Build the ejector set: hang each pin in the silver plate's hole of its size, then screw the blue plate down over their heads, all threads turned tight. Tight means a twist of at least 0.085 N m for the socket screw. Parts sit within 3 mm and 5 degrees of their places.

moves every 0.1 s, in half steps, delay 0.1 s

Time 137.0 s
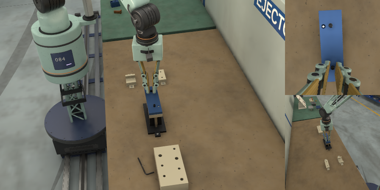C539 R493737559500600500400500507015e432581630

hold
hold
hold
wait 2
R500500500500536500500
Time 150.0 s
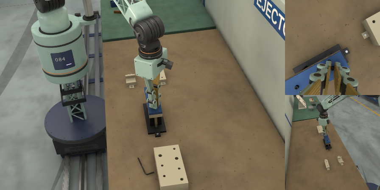C539 R496737533500600500444500417008e434595615

R498498500500518500500
hold
hold
hold
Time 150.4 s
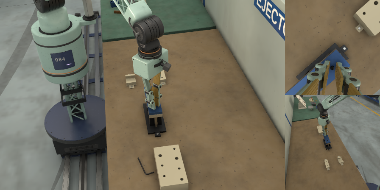C539 R496737533501600500432500426016e434595615

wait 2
R500500500500466502500
R500500500500432500500
R502502500500418500500
R500500500500418500500
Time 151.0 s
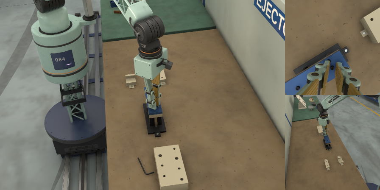C539 R496737533500600500452500412016e434595615

R500500500500418500500
R500500500500418500500
R500500500500420500500
R500500500500420500500
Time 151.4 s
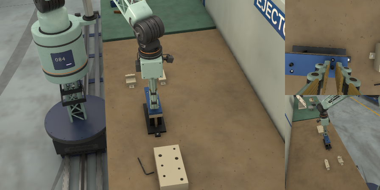C539 R496737533500600500511500401015e434595615

R500500500500420500500
R500500500500418500500
R500500500500418500500
R500500500500418500500
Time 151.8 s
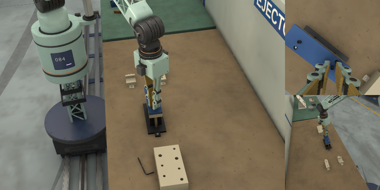C539 R496737533500600500566500425016e434596615

R500500500500420500500
R500500500500420500500
R500500500500418500500
R500500500500418500500
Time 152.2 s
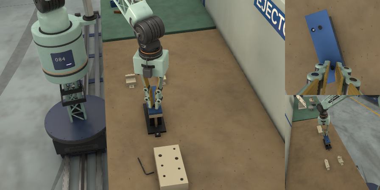C539 R496737533500600500597500476015e434596615

R500500500500420500500
R500498500500420500500
R500500500500418500500
R500502500500420500500
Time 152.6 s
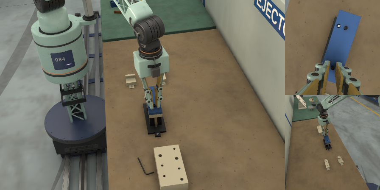C539 R496737533500600500593500536015e434596615

R500500500500420500500
R500500500500418500500
R500500500500418500500
R500500500500418500500
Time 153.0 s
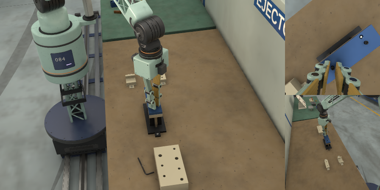C539 R496737533500600500556500583015e434596615

R500500500500420498500
R500500500500420498500
R500500500500420500500
R500500500498420500500
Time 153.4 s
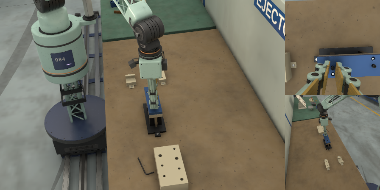C539 R496737533500600500499500600015e434595615

R500500500498418500500
R500498500500418500500
R500500500500420500500
R500502500500418500500
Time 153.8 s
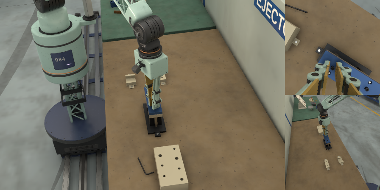C539 R496737533500600500442500582016e434595616

R500500500500418500500
R500500500500420500500
R498500500500420500500
R500500500500424500500
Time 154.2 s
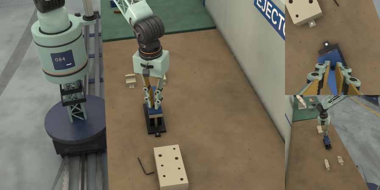C539 R496737533500600500406500534016e434595615

R500500500500452500500
R500500500
hold
R500500498500500500485
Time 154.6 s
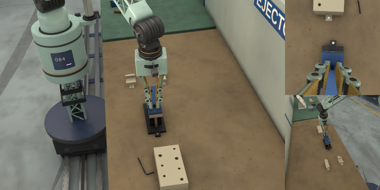C539 R496737533500600500400500498016e434595615

R500500500
hold
hold
hold
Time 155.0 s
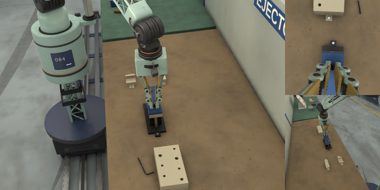C539 R496737533500600500400500498009e434595615

hold
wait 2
R500500500500534500500
R500500500500568500500
R500500500500582500500
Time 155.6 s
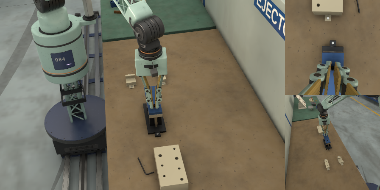C539 R496737533500600500400500507008e434595615

R500500500500580500500
R500500500500582500500
R500500500500582500500
R500500500500580500500
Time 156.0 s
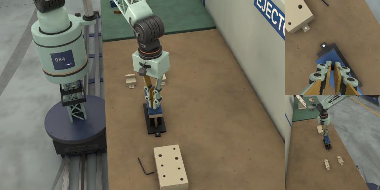C539 R496737533500600500423500563008e434595616

R500500500500580500500
R500500500500582500500
R500500500500582500500
R500500498500582500500
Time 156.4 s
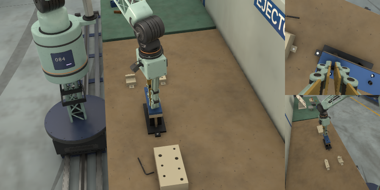C539 R496737533500600500472500596008e434595616

R500500498500580500500
R500500498500580500500
R500500498500582498500
R500500498500582498500
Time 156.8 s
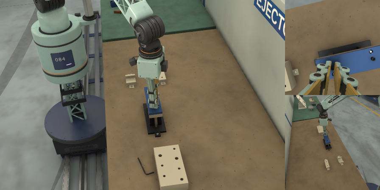C539 R496737533499600500532500595008e434595616

R500500498500580500500
R502500498500580500500
R500500498500582500500
R500500498500582498500
